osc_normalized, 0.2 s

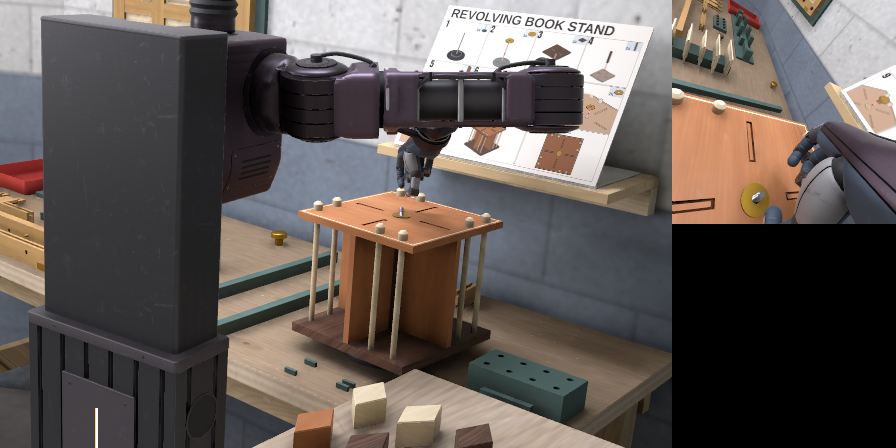R 449 -108 288, -3 6 -100, 74 68 2, 27, tips 13 12 91, 13 66 92, 5 37 62, -8 34 55, -18 33 50. Base. Camera -1036 -877 696, 82 50 -27, 53 -84 6

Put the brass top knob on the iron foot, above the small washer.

[0.000, 0.000, 0.015, 0.000, 0.000, 0.000, 0.31, 0.000, 0.000, 0.000, 0.000, 0.000, 0.000, 0.000, 0.000, 0.000, 0.000, 0.000, 0.000, 0.000, 0.000, 0.000, 0.000, 0.000, 0.000]
